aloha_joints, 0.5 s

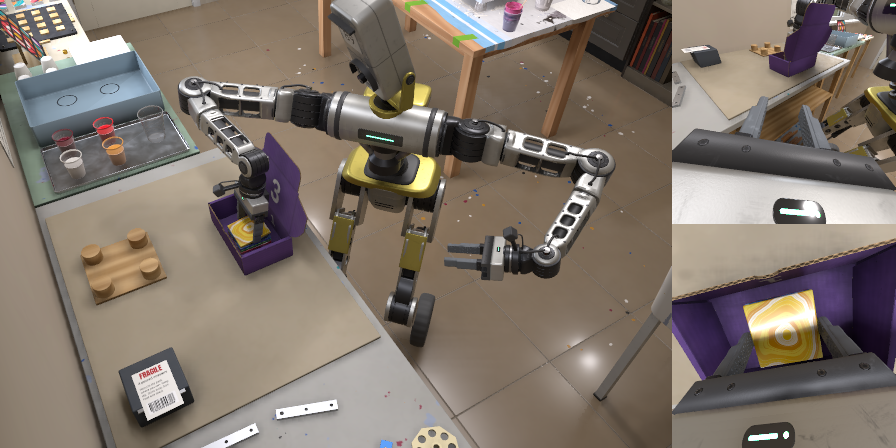R joints 118 76 -122 137 -99 84 102, 323 -295 55, 13 -12 -98, -66 -75 0, 90. L joints 97 91 -110 110 -12 66 -110, 348 241 160, 5 -98 -20, -98 -1 -19, 44. Torso joints 316. Base. Camera 1274 259 1196, -66 -21 -72, -31 95 0
[1.691, 1.582, -1.918, 1.914, -0.207, 1.153, -1.912, 0.40, 2.061, 1.323, -2.137, 2.396, -1.733, 1.461, 1.788, 0.82, 0.316, 0.000, 0.000, 0.000]

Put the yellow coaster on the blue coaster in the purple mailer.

[1.691, 1.581, -1.917, 1.914, -0.207, 1.152, -1.911, 0.40, 2.047, 1.324, -2.144, 2.394, -1.749, 1.447, 1.789, 0.78, 0.316, 0.000, 0.000, 0.000]
